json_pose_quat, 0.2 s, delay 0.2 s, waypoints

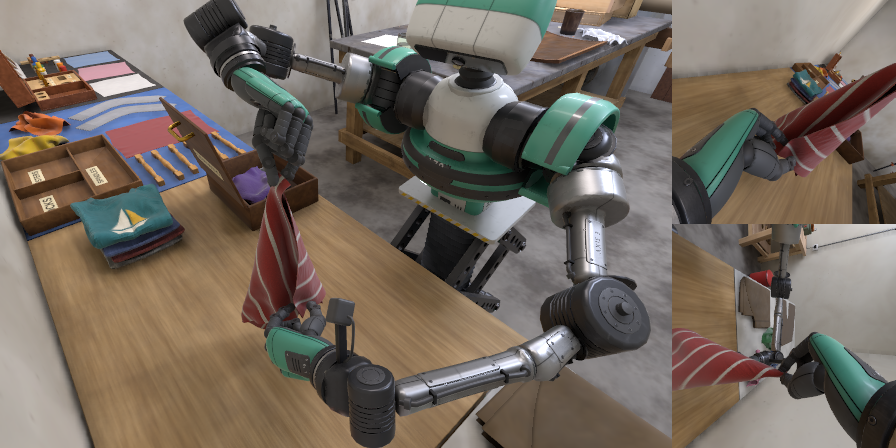R 533 19 377, 52 40 -76, -61 80 1, 0, tips 9 46 121, 18 51 123, 6 45 62, -10 42 56, -22 42 51. L 543 64 165, -65 -66 -36, -75 64 17, 8, tips 15 -30 124, 16 -63 126, 6 -44 74, -10 -40 66, -21 -39 59. Base. Camera 749 384 641, -51 -59 -63, -75 66 0
{"right": {"position": [0.533, 0.019, 0.377], "rotation": [0.330, -0.299, 0.888, 0.114], "gripper": 0.000, "thumb": [0.009, 0.046, 0.121], "index": [0.018, 0.051, 0.123], "middle": [0.006, 0.045, 0.062], "ring": [-0.010, 0.042, 0.056], "little": [-0.022, 0.042, 0.051]}, "left": {"position": [0.543, 0.064, 0.165], "rotation": [0.539, 0.389, -0.728, 0.168], "gripper": 0.008, "thumb": [0.015, -0.030, 0.124], "index": [0.016, -0.063, 0.126], "middle": [0.006, -0.044, 0.074], "ring": [-0.010, -0.040, 0.066], "little": [-0.021, -0.039, 0.059]}, "base": [0.000, 0.000, 0.000]}

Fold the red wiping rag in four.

{"right": {"position": [0.532, 0.019, 0.377], "rotation": [0.329, -0.299, 0.888, 0.114], "thumb": [0.022, 0.080, 0.098], "index": [0.025, 0.016, 0.098], "middle": [0.006, 0.044, 0.063], "little": [-0.021, 0.041, 0.052]}, "left": {"position": [0.540, 0.061, 0.165], "rotation": [0.536, 0.390, -0.730, 0.167], "gripper": 0.000, "thumb": [0.016, -0.038, 0.122], "index": [0.017, -0.054, 0.124], "ring": [-0.010, -0.040, 0.065], "little": [-0.022, -0.040, 0.059]}, "base": [-0.001, -0.001, 0.000]}
